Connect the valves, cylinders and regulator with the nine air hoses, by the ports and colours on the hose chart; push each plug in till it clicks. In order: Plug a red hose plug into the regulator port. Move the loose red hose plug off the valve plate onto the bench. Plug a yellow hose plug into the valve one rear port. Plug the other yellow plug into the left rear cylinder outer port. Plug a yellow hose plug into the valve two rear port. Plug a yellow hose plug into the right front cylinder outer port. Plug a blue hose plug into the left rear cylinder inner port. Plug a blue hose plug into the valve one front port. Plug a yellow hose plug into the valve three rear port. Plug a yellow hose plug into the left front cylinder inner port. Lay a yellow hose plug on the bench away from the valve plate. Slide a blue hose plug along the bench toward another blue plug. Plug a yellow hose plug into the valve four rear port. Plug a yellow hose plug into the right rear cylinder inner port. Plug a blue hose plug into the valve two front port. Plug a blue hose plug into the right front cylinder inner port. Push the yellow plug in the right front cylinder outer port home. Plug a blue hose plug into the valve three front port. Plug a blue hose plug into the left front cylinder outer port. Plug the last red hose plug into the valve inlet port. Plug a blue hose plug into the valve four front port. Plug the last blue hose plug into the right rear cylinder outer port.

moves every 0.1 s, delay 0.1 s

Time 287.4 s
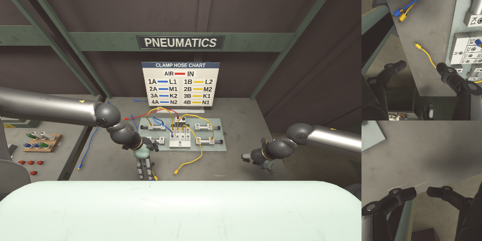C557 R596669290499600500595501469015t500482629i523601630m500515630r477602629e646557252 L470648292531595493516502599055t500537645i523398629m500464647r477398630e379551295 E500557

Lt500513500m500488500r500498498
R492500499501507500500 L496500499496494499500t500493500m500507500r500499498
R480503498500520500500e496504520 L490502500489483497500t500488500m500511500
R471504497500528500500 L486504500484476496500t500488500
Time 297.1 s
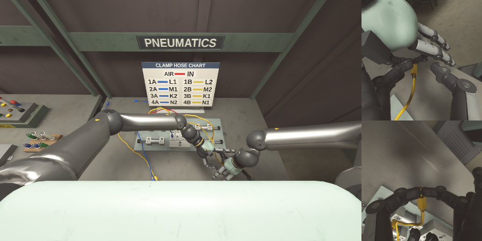C557 R565677283498600501430499429000t500490630i523585641m500507631r477585641e631567284 L553662288570547446429538441029t500524645i523399631m500478647r477462647e433597307 E500557

Ri500495503r500495502 L499499498
Ri500496502r500497501
hold
L499500500
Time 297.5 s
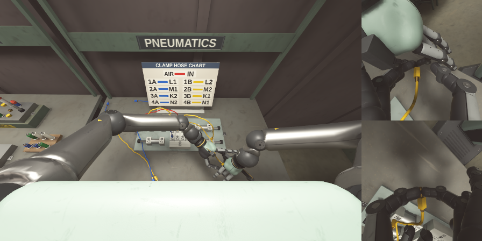C557 R565677283499600501430499429000t500490630i523579644m500507631r477579644e631567284 L554662288570548447429538441029t500524645i523399631m500478647r477462647e436598308 E500557

Le502496503
R499500499
hold
hold
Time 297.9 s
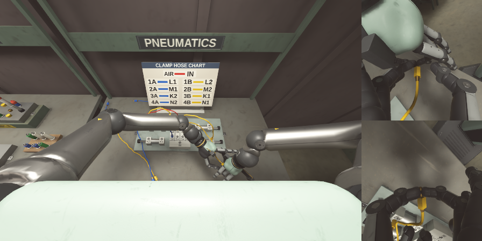C557 R565677283498600501430499429000t500490630i523578645m500507631r477579644e631567284 L554662288570548447429538441029t500524645i523399631m500478647r477462647e436596308 E500557

hold
hold
L504510503493498503500
L510521506485497505500
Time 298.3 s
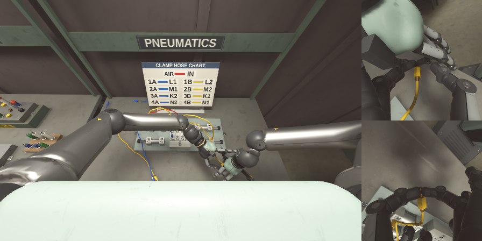C557 R565677283499600501430499429000t500490630i523578645m500507631r477579644e631567284 L554663288570547447429537440029t500524645i523399631m500478647r477462647e436597308 E500557

L513526507482497506500
L512523508484497506500
L506513504491498504500
hold
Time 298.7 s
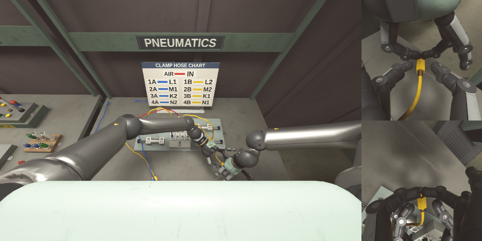C557 R565677283498600501430499429000t500490630i523578645m500507631r477579644e631567284 L559673291569539439430516431029t500524645i523399631m500478647r477462647e450601305 E500557

hold
L498499499
hold
Lt500498500m500502500r500474500
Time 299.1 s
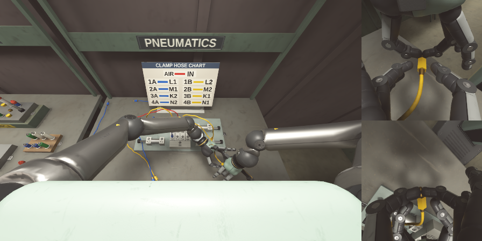C557 R565677283499600501430500429000t500490630i523578645m500507631r477579644e631567284 L559673292569539439430515430029t500524645i523399631m500478647r477462647e452601305 E500557

Lt500494500m500505500r500436482
Lt500491500m500509500
Lt500497500m500501500
Lt500491497i500500499m500514495r500490493
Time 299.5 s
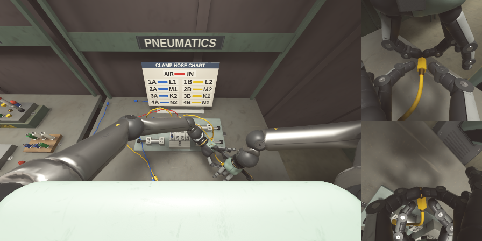C557 R565677283498600501430499429000t500490630i523578645m500507631r477579644e631567284 L559673292569539439430515430018t500519645i523399631m500483647r477404634e452601305 E500557

Lt500498500i500498498m500502500r500496497
Lt500495500i500498498m500503501
Lt500491497i500498498m500512495r500500501
Lt500479490i500501501m500531482r500503503
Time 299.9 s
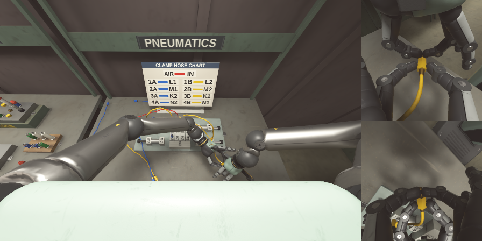C557 R565677283499600501430499429000t500490630i523578645m500507631r477579644e631567284 L559673292569539439430515430012t500516645i523401632m500486647r477398629e452601305 E500557

Lt500471482i500504503m500542469r500506505
R499499499 Lt500473484i500506504m500539473r500506505
Lt500472484i500506505m500541472r500506505
Lt500471483i500507504m500542469r500506505
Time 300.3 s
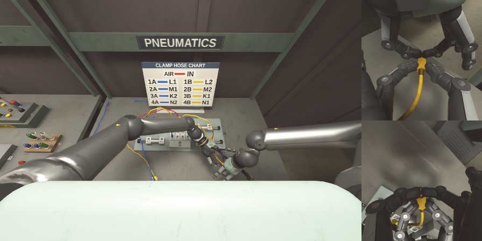C557 R565677283498600501430499429000t500490630i523578645m500507631r477579644e631567284 L559673292569539439430515430008t500513644i523406636m500488645r477403634e452601305 E500557

Li500507504m500543469r500507505
Li500507504r500506504
Li500507504
Li500507504r500505503
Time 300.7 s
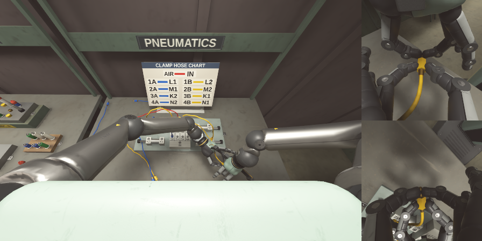C557 R565677283498600501430499429000t500490630i523578645m500507631r477579644e631567284 L559673292569539439430515430008t500513644i523414641m500488645r477411640e452601305 E500557

L498499500
L497499500i500504502r500505503
Rt500511493m500484489r500499501
Rt500513491m500481486
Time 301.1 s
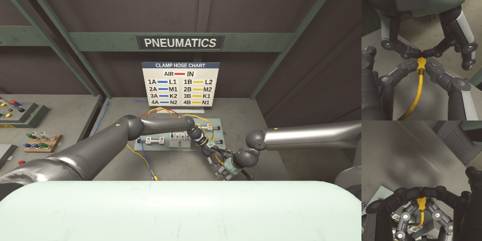C557 R565677283498600501430499429000t500490630i523578645m500507631r477579644e631567284 L559673292569539439430515430008t500513644i523420644m500488645r477415642e452601305 E500557

Rt500515489m500478483
Rt500516487m500476480
Rt500509493m500485490
Rt500501499m500498499
Rt500499500m500501500
Rt500499500
Rt500498500m500501500
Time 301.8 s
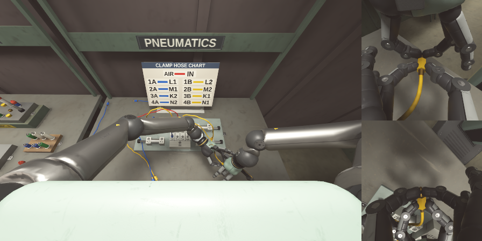C557 R565677283498600501430499429000t500489629i523578645m500507631r477578645e631567284 L559673292569539439430515430008t500513644i523421645m500488645r477416643e452601305 E500557

Rt500498500m500502500
Rt500495500m500505500
Rt500494500i500512494m500508500r500512493
Ri500517491m500506500r500516491
Ri500516490r500517490
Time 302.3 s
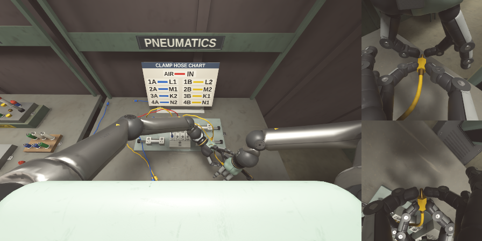C557 R565677283499600501430499429009t500485629i523581644m500512631r477580644e631567284 L559673292569539439430515430008t500513644i523421645m500488645r477416643e452601305 E500557

Ri500511492r500514490
Ri500508493r500509493
Ri500509492r500506495
hold
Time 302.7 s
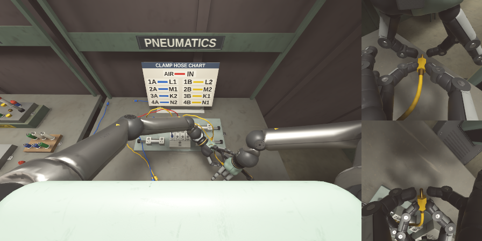C557 R565677283498600501430499429015t500482629i523596635m500515631r477599632e631567284 L559673292569539439430515430008t500513644i523421645m500488645r477416643e452601305 E500557

R502499497
R508498492t500501500i500504496 Li500501500m500543468r500501500
R515498491 L496498500
R523498495i500504496 L492497502501501499500
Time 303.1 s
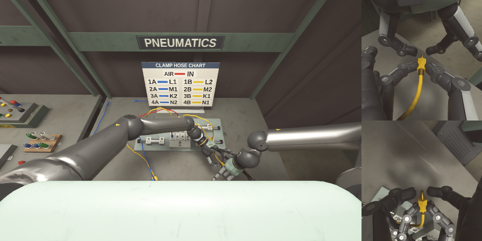C557 R567677282499600501430499429015t500482629i523599632m500515631r477602629e633567282 L559673292569539439430515430008t500513644i523421645m500488645r477417643e452601304 E500557

R531497501500500499500i500504496 L484496503505502498500r500503501
R538496509499500499500 L472496503510504496500
R543495514 L460495503515506494500r500504502
R545494515 L450494502520509492500e451481510
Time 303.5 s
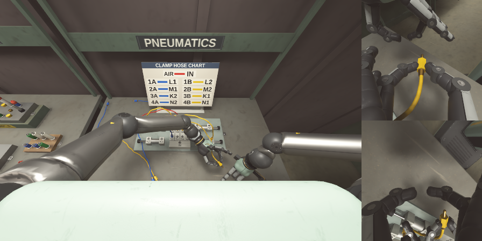C557 R580676283499600500430499429014t500483629i523599633m500515631r477602629e640562268 L552672293568542440428522434008t500513644i523422645m500488645r477420644e444600307 E500557

R535495511500500499500i500504496 L446494500522511491500e450476508
R518497505 L444494500523512491500
L444494500523513492500
Ri500504496 L444494500522513493500
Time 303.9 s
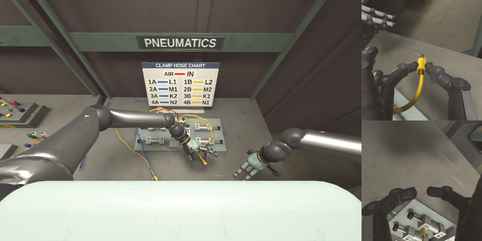C557 R595675288500600499430499429014t500483629i523599633m500515631r477602629e645557256 L530670294565553446424549457007t500513644i523422645m500488645r477422645e422591309 E500557

L445494500522514493500
L445494500521515494500e462469495
Ri500504496 L445493500521516494500e464468493
L444493500521516495500e463469488
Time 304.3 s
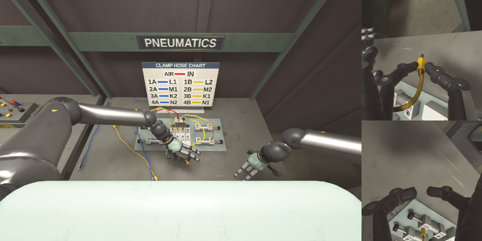C557 R595675288500600499430500429014t500483629i523598633m500515631r477602629e645557256 L506668294561564453425566492007t500513644i523422645m500488645r477422645e403578307 E500557

L445494500521517495500e465473484
L445494500520518496500e467472482
Ri500504496 L444494499520518497500e468473479
L446494499519518497500e467481472
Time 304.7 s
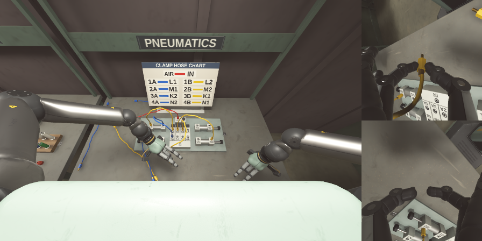C557 R595675288500600500430500429014t500483629i523598633m500515631r477602629e646557256 L479665294554575463434566537007t500513644i523422645m500488645r477422645e383563297 E500557

L445494500519520497500e467485467
Ri500507494 L445494500519520498500e468489462
L451493505519521499500e475491467
Ri500504496 L461493517519523500500e486490480
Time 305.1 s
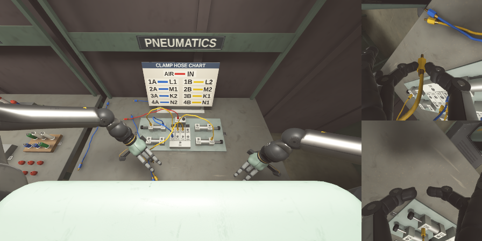C557 R595675288500600500430500429014t500483629i523599633m500515631r477602629e646557256 L459663295549582471449554567007t500513644i523422645m500488645r477422645e372558285 E500557

Ri500501499 L476493532519524500500e499490500
L493493545518523501500e511488518
Ri500503497 L505493551517522502500
Ri500503497 L509492554516522503500
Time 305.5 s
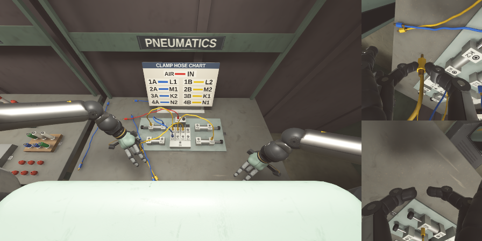C557 R595674288500600500430500429014t500483629i523601631m500515631r477602629e646557256 L447661308540590481477530593007t500513644i523422645m500488645r477422645e370554283 E500557

L510495551515522503500
L513499549515522503500
L516509536512516503500
L522522518507509502500e528509525
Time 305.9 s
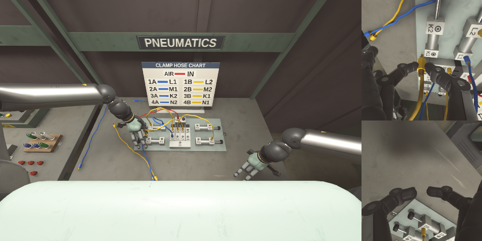C557 R595674288500600500430500429014t500483629i523601631m500515631r477602629e645557255 L451659330531594490508507599007t500513644i523422645m500488645r477422645e380551296 E500557

L525532502
L527534496501501500500t500472484m500544467
L526530496
L523520498
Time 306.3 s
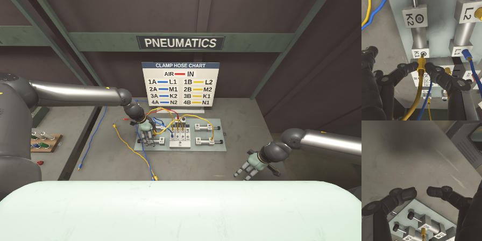C557 R595675288500600500430500429014t500483629i523601631m500515631r477602629e645557255 L461672335529596493517502598007t500513644i523422645m500488645r477422645e392558305 E500557

L517511500
L507503500
hold
hold
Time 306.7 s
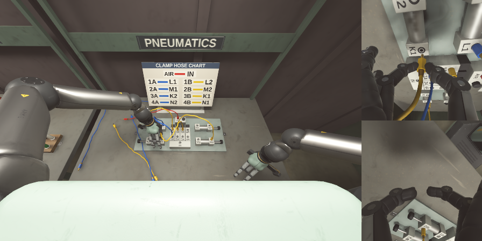C557 R595675288500600500430500429014t500483629i523601631m500515631r477602629e645557255 L469678335529596493517502599007t500513644i523422645m500488645r477422645e397563308 E500557

hold
hold
R499499500
hold
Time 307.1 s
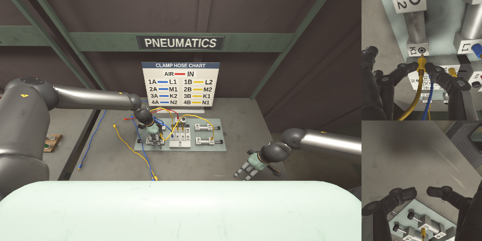C557 R595675288500600500430500429014t500483629i523601631m500515631r477602629e645557255 L469678335529596494517501599007t500513644i523422645m500488645r477422645e397563308 E500557

R499499499
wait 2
L499504498499499500500
L499508498
L500507499499500500500
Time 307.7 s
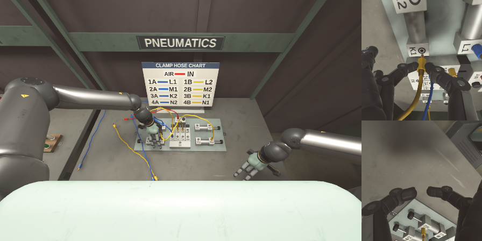C557 R595675288500600500430500429014t500483629i523601631m500515631r477602629e645557256 L469678335529596493516502599007t500513644i523422645m500488645r477422645e398563309 E500557

L500504499
L500503499
L499504499
L499505499
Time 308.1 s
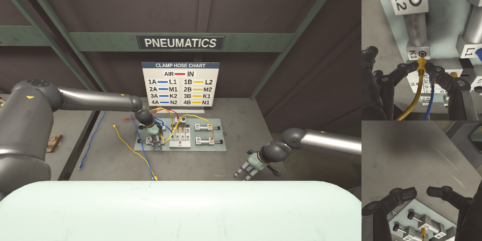C557 R595675288500600500430500429014t500483629i523601631m500515631r477602629e645557256 L469681335529595492517503599007t500513644i523422645m500488645r477422645e399565309 E500557

L499505499
hold
hold
hold
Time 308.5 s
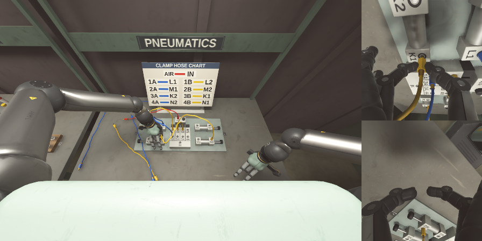C557 R595675288500600500430500429014t500483629i523601631m500515631r477602629e645557256 L469683335529595492516503599007t500513644i523422645m500488645r477422645e399566309 E500557

L499504499
L499508498
L498510498
L498509498
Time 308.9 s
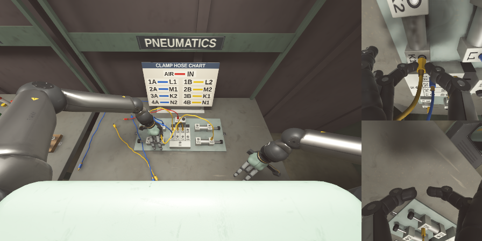C557 R595675288500600500430500429014t500483629i523601631m500515631r477602629e645557256 L469684335529595492516503599007t500513643i523422645m500488645r477422645e400567309 E500557

L498512498
L498513497t500471483m500543470
L498511497
L498509497
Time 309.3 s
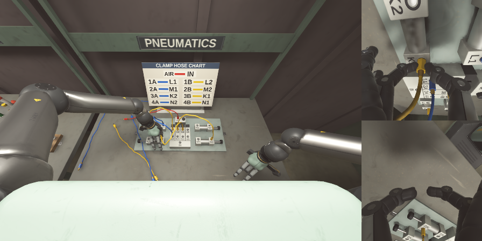C557 R595675288500600500430500429014t500483629i523601631m500515631r477602629e645558257 L469686335529595493517502599007t500512643i523422645m500488645r477422645e400568310 E500557

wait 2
L499506497t500485493m500525488
L499503498t500500501m500501500
L499503498t500501500m500500501
L499502498
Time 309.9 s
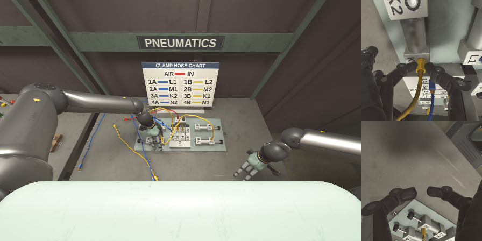C557 R595675288500600500430500429014t500483629i523601631m500515631r477602629e645557256 L469686335529595492516503599010t500514644i523422645m500486646r477422645e400568309 E500557

L499496498t500500499m500501499
L498488498t500501499m500500499e498490501
L495482499t500504500i500498499m500496499r500498499
L490479499t500509501i500488494m500492500r500487493
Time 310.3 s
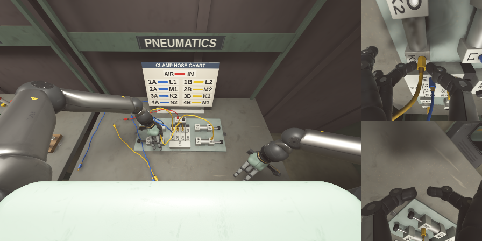C557 R595675288500600500430500429014t500483629i523601631m500515631r477602629e645557255 L468683334529595492516503599013t500516643i523422645m500485646r477422645e399566309 E500557

L481480498i500486492r500486492
L472483497i500486492m500495501r500486492
L464487493i500487491r500487491
L460490487i500489492r500490492
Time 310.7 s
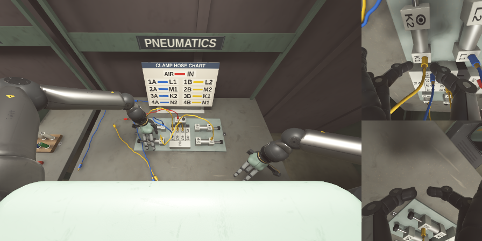C557 R595675288500600500430500429014t500483629i523601631m500515631r477602629e645557256 L459675334529595493516503599028t500523644i523407637m500477646r477407637e392560305 E500557

L465494473i500493494
L474497461r500496496
L479500452i500499499r500497498e470504467
L482501448i500496497
